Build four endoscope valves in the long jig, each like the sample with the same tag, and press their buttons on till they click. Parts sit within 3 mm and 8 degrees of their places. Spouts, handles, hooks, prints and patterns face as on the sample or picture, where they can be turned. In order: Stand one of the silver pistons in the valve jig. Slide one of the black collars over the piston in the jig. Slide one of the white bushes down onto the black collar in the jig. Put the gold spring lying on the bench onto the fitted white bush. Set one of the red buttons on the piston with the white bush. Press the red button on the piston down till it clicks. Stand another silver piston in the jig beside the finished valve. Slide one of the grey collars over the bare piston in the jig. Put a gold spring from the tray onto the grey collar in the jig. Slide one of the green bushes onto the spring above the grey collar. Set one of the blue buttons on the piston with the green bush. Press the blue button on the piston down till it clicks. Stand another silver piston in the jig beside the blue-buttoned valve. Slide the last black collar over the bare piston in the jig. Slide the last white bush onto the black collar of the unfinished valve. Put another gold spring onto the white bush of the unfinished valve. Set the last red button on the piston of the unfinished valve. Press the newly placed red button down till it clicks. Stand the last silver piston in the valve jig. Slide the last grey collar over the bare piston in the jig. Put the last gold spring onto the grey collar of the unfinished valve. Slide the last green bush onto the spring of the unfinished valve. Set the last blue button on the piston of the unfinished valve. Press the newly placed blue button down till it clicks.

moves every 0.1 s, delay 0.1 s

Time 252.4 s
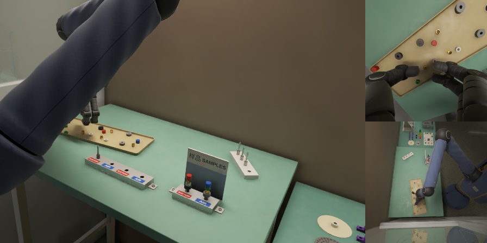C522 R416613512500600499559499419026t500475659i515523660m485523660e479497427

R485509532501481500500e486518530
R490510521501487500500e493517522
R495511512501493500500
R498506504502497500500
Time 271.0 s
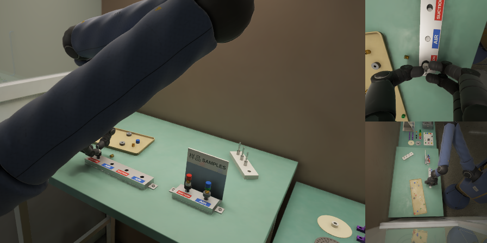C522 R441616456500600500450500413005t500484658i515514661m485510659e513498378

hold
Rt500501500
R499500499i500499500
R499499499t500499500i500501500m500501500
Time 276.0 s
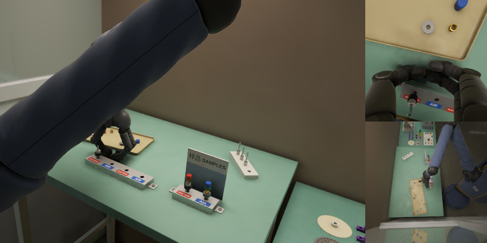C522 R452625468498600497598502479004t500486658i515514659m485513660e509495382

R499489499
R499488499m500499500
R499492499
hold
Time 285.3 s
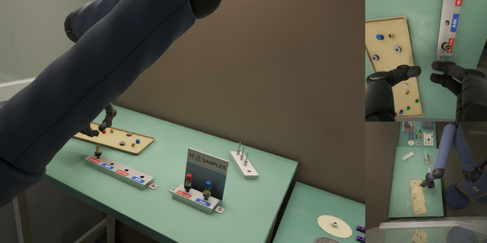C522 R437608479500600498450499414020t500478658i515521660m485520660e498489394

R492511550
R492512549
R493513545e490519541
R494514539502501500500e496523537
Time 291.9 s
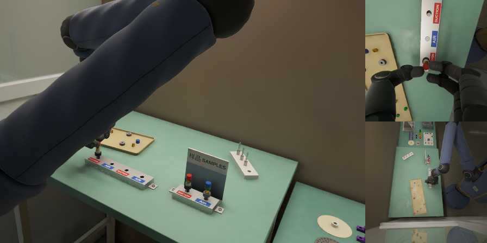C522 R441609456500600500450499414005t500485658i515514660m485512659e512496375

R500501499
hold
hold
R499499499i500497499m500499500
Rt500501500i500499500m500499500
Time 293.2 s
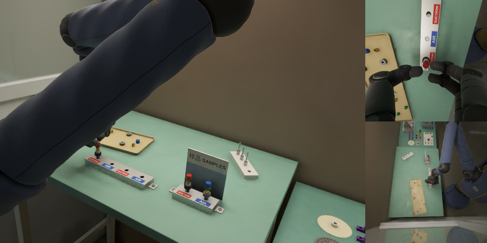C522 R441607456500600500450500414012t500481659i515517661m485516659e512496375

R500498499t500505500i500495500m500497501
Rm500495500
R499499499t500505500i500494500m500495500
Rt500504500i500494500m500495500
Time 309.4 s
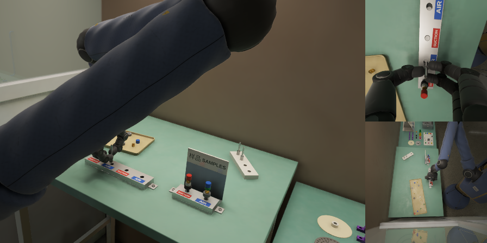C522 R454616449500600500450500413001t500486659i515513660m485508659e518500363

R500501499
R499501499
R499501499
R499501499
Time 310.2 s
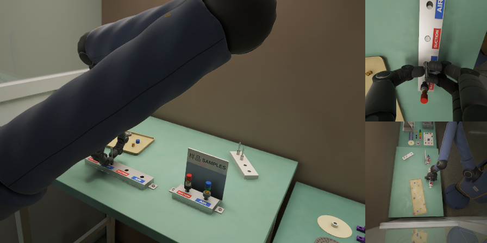C522 R454618449500600500450500413001t500486659i515513660m485508659e519501365

hold
hold
R499501499
R499504499
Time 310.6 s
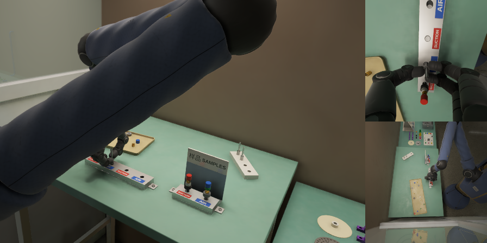C522 R454619449500600500450500413001t500486659i515513660m485508659e519501365

R499505499
R499503499
hold
hold
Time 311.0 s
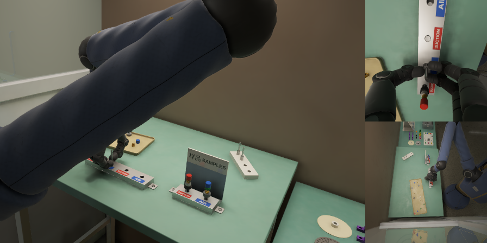C522 R454621449500600500450500413001t500486659i515512660m485508659e519502366

R499499499t500502499i500497499
R499500499t500501500i500499500
R499499499t500499500i500501500m500501500
R499496499t500498500i500502500m500503500
R499488499t500496500i500504500m500504500
R499478499500499500500t500495500i500505500m500505500
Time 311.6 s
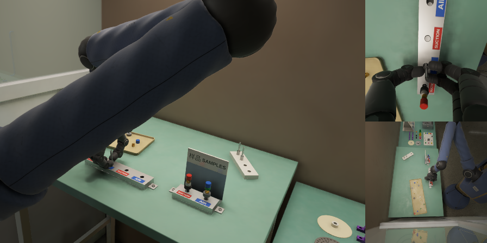C522 R454620449500600500450500413004t500485659i515514660m485510659e519501365

R499467502500497500500t500490500i500510500m500513501
R500462509500493500500t500492500i500508500
R502470527500481499500i500505500
R503484544500470499500e478481529
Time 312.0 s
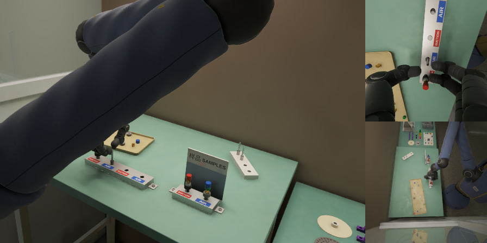C522 R454606452500600500459500409023t500476659i515523660m485521660e513493364

R503498552500466500500e479487538
R504506552500465500500
R504511551501465499500t500501500
R504513550502465500500e495512546
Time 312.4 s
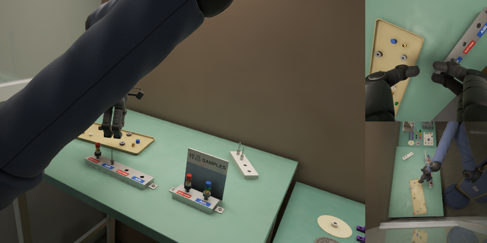C522 R455606476500600498510499400026t500474659i515523660m485523660e501487382

R503514550502465500500e497516545
R505516549501466500500e486508543
R503515544501469499500e483506539
R502515537502474499500e496516534
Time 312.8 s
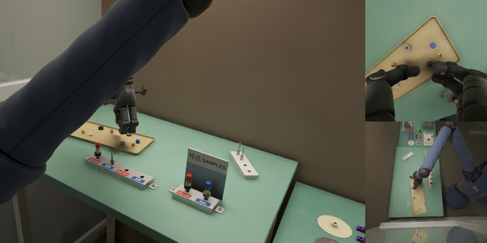C522 R456613498500600498558499419025t500475659i515523660m485523660e495491402

R502515525502482500500e504519525
R502514513502490500500e504514515
R500507504
R499500500501499500500
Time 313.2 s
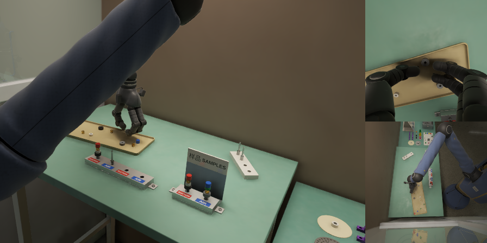C522 R457620508500600499576499435025t500475659i515523660m485523660e495496409

hold
hold
hold
hold
R499502498
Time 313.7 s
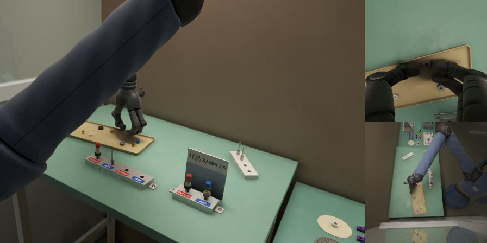C522 R457620508500600500576500435025t500475659i515523660m485523660e495496409

R499505499
R500505499
R500504499
R499503498
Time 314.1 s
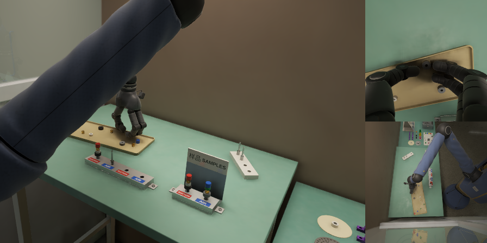C522 R457623508500600500576500435025t500475659i515523660m485523660e495497410

R499503498
R499501499
hold
hold
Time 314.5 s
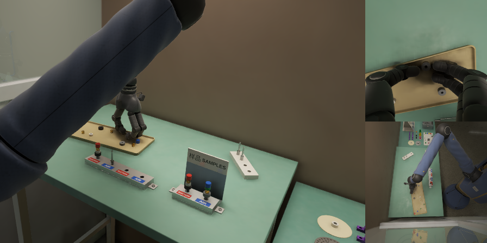C522 R457624508500600500576500435025t500475659i515523660m485523660e496497410

hold
Rt500505500i500495500m500495500
hold
Ri500495500m500495500
Rt500503500i500495500m500495500
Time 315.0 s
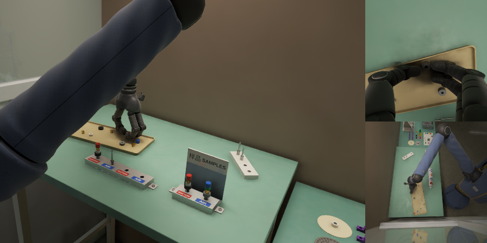C522 R457624508500600500576500435016t500480659i515519660m485519660e496497410

Rt500503500i500495500m500495500
Rt500500499i500499500
Ri500499499m500500499
R499499499t500501498i500498498m500500499
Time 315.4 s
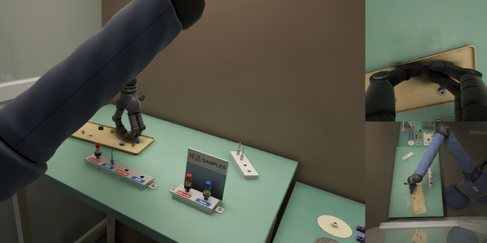C522 R457624508500600500576500435013t500480659i515517661m485514660e496497410

hold
Rt500503499i500497499m500498499
hold
hold
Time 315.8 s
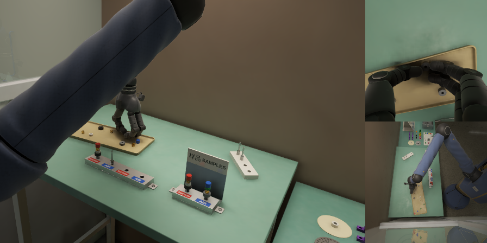C522 R457624508500600500576500435011t500481658i515517660m485514659e496497410

R499491499i500497499m500499500
R499484497500501500500i500496499
R498479489500507500500t500503499
R497476478500514500500
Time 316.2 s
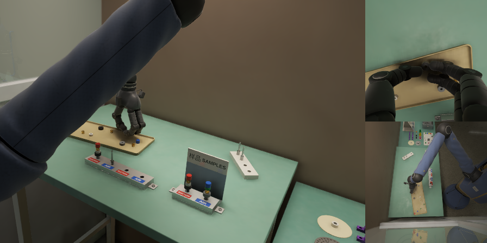C522 R457619506500600500573500432010t500481658i515516660m485513659e496495407

R495477466500522500500m500499500
R494479458500528500500i500496498
R494482454500531500500
R493483452499533501500
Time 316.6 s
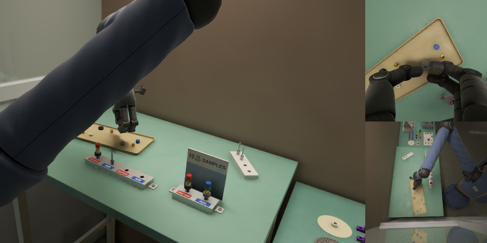C522 R455610490500600501541501409010t500482658i515516660m485512659e505496392

R493484452499533501500e514500466
R493485452499533500500e506491464
R492488450498533500500e510498465
R492491451499533501500e513505466
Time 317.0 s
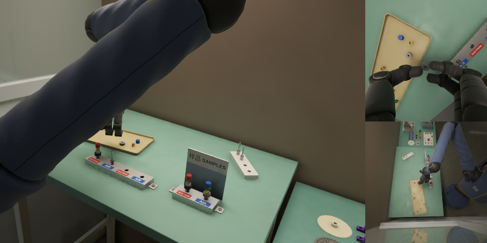C522 R453604468500600501491501400010t500482658i515516660m485512659e511495376

R494495456499530501500e505497466
R495498462498525500500e500493471
R495502473499518500500e503500482
R497505483499511500500
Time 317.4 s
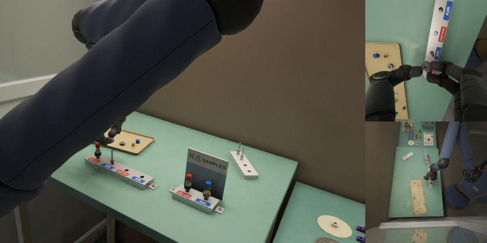C522 R451604452500600501455501411010t500482658i515516660m485512659e514494362

R499504491499506500500
R499501497
hold
hold
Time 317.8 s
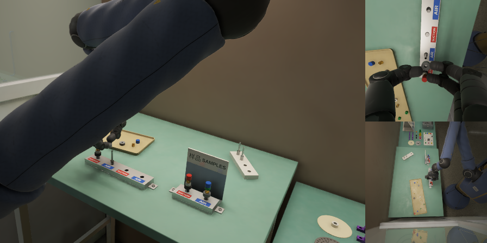C522 R451605450500600500450500413010t500482658i515516660m485512659e514495362

R504500497
R508503495
R507503495
R504503496
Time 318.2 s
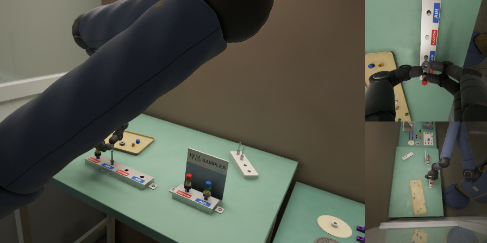C522 R454607449500600500450500413010t500482658i515516660m485512659e516497360

R500502498500500500500
R499501499
R499501499
R499501499
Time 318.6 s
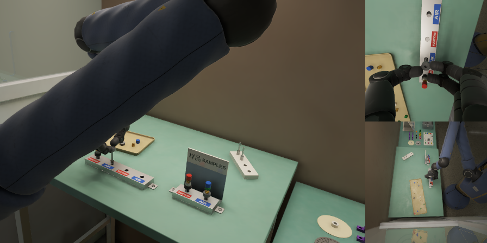C522 R454608449500600500450500413010t500482658i515516660m485512659e517498360

R498501500
R498501500
R499501499
R500501499
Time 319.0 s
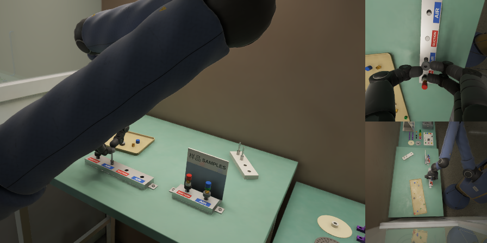C522 R454609449500600500450500413010t500482658i515516660m485512659e517498361

hold
hold
hold
R499505498
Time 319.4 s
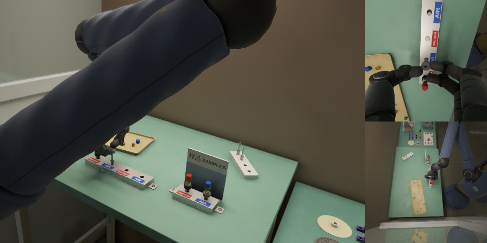C522 R454610449500600500450500413010t500482658i515516660m485512659e517498361

R499512498
R499513499
R499510499
R499507499
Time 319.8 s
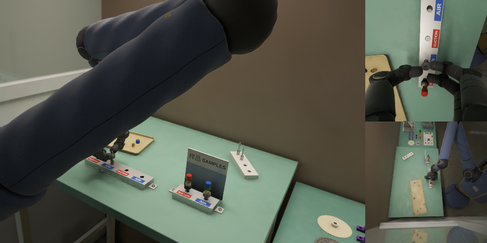C522 R454615449500600500450500413010t500482658i515516660m485512659e519501364

R499505498
Rt500503499i500495497
R499499499
hold
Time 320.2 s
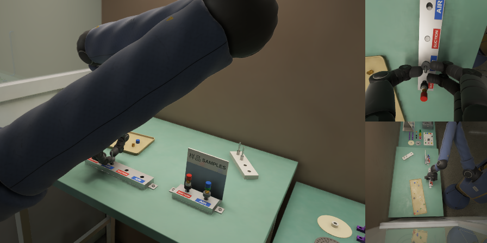C522 R454617449500600500450500413010t500481659i515516660m485512659e519502365

hold
hold
R499499499t500501499i500498499
R499500499t500500499i500499500
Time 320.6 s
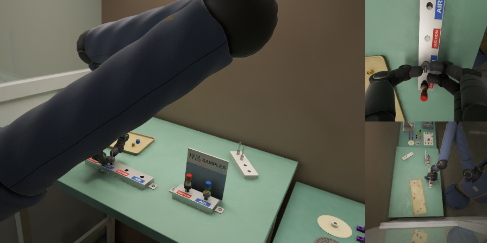C522 R454617449500600500450500413010t500481659i515516660m485512659e519502365

R499499499t500498500i500502500m500502500
R499496499t500497500i500503500m500503500
R499488499t500496500i500505500m500505500
R499480500t500497500m500506500
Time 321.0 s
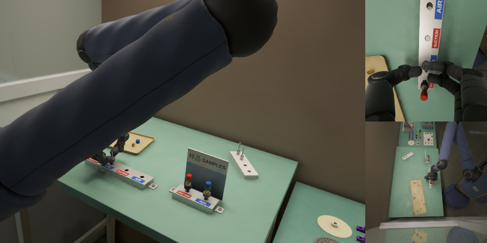C522 R454615449500600500450500413015t500479659i515518660m485515659e519501364

R495472505500502500500m500506501
R489469514500506500500
R481478527500510500500
R476489536500513500500
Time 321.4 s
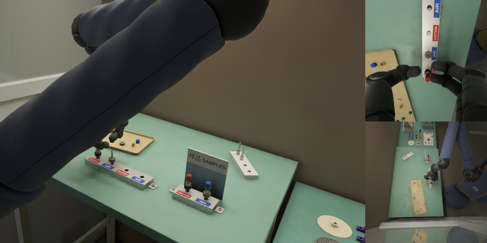C522 R449604456500600500443500418021t500477658i515521660m485520660e512494368

R473497541500515500500
R472501542500516501500
R472505541501516501500
R472509541501516501500
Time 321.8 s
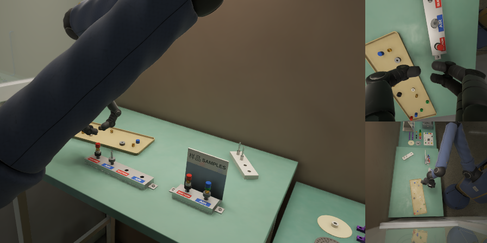C522 R436605474501600499425500434021t500477658i515521660m485520660e500488388

R473511541501515501500
R472512541502515501500
R473513541502515500500
R473514540501515500500
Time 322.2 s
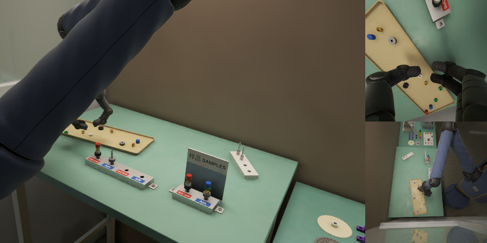C522 R424611493501600499412500453021t500477658i515521660m485520660e487488408

R475514536501514501500e486518542
R480514531502512501500e500530540
R488514521502508501500e508532531
R493512511501504501500e506523520
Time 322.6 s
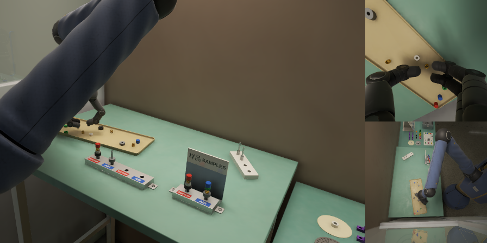C522 R415618507500600499405500469021t500477658i515521660m485520660e483497424

R496506503501502500500
hold
hold
hold
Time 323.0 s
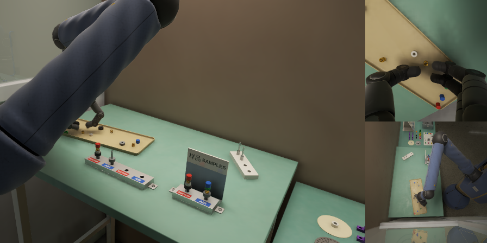C522 R414620508500600500404500471021t500477658i515521660m485520660e483499426

hold
hold
R500503498t500503500i500499500
R500506498t500505499i500498499m500498500
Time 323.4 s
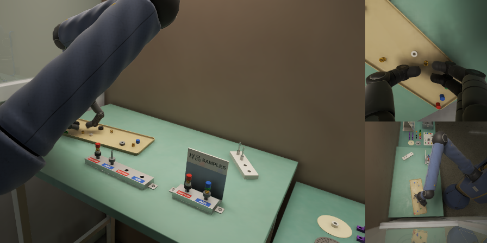C522 R414621507500600500404500471020t500477658i515521660m485520660e483500427

R500505498t500502500i500499500m500499500
R500502498t500502499i500498499m500498499
Rt500502499i500498499
R499499499
